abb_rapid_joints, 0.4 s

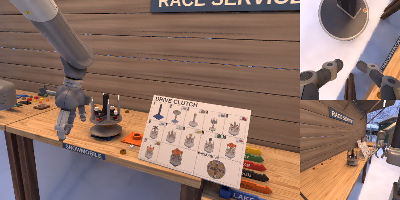R joints 8 55 70 133 -77 67 -38, 247 273 176, -17 -12 -98, -57 82 0, 28, tips 0 -27 176, 30 125 157, 0 24 178, -30 122 159. Torso joints 874. Base. Camera 853 -128 496, -51 82 -27, 84 54 5
MoveAbsJ [7.8,55.0,70.2,132.7,-77.4,66.7,-38.2], vmax, fine, tool0;
g_MoveTo 27.5;
Set_thumb [0.0,-26.6,175.7];
Set_index [30.3,124.6,157.2];
Set_middle [0.0,24.2,178.1];
Set_ring [-30.3,122.4,159.1];
Set_torso [874.2];
Set_base [0.0,0.0,0.0];

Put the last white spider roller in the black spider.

MoveAbsJ [7.7,55.1,70.1,132.6,-77.3,66.8,-38.4], vmax, fine, tool0;
g_MoveTo 27.9;
Set_thumb [0.0,-27.6,175.7];
Set_index [30.3,124.5,157.3];
Set_middle [0.0,24.3,178.1];
Set_ring [-30.3,124.9,156.7];
Set_base [87.2,5.5,7.5];
